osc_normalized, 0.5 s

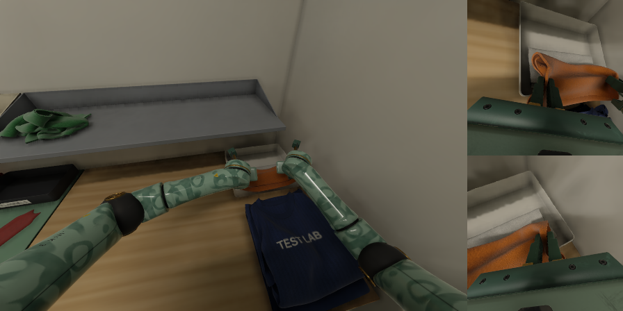R 633 -243 123, 66 -21 -72, -12 -98 18, 12. L 588 -45 124, 66 -17 -73, -4 -98 19, 8. Base. Head 0 40. Camera 142 0 610, 76 0 -64, 0 -100 0

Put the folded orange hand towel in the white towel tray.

[0.179, -0.005, -0.016, -0.016, -0.018, 0.014, 0.89, 0.175, -0.001, -0.011, 0.011, -0.020, 0.028, 0.90, 0.000, 0.000, 0.000, 0.000, 0.000]
